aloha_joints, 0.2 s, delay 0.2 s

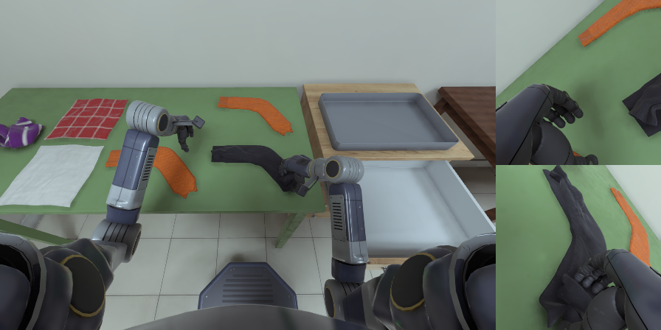R joints 38 6 -36 109 26 -82 -34, 440 -149 816, 2 1 -100, 81 59 3, 56, tips 15 12 124, 21 82 125, 4 83 125, -13 81 122, -27 83 111. L joints 34 36 -43 99 17 -89 16, 544 209 903, 0 0 -100, -100 0 0, 53, tips 15 -13 125, 21 -81 126, 4 -81 125, -13 -81 122, -27 -83 109. Torso joints 562. Base. Head 0 56. Camera 104 1 1411, 56 0 -83, 0 -100 0
[0.599, 0.625, -0.753, 1.736, 0.297, -1.546, 0.285, 0.55, 0.015, -0.013, 0.125, 0.021, -0.081, 0.126, 0.004, -0.081, 0.125, -0.013, -0.081, 0.122, -0.027, -0.083, 0.109, 0.672, 0.098, -0.631, 1.905, 0.448, -1.423, -0.592, 0.58, 0.015, 0.012, 0.124, 0.021, 0.082, 0.125, 0.004, 0.083, 0.125, -0.013, 0.081, 0.122, -0.027, 0.083, 0.111, 0.562, 0.000, 0.000, 0.000, -0.001, 0.978]

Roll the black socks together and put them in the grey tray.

[0.599, 0.626, -0.753, 1.736, 0.298, -1.546, 0.285, 0.55, 0.015, -0.013, 0.125, 0.021, -0.080, 0.125, 0.004, -0.081, 0.125, -0.013, -0.081, 0.122, -0.027, -0.083, 0.109, 0.661, 0.110, -0.637, 1.891, 0.443, -1.424, -0.575, 0.45, 0.015, 0.018, 0.124, 0.021, 0.075, 0.125, 0.004, 0.075, 0.125, -0.013, 0.073, 0.122, -0.028, 0.091, 0.109, 0.562, 0.000, 0.000, 0.000, -0.001, 0.978]
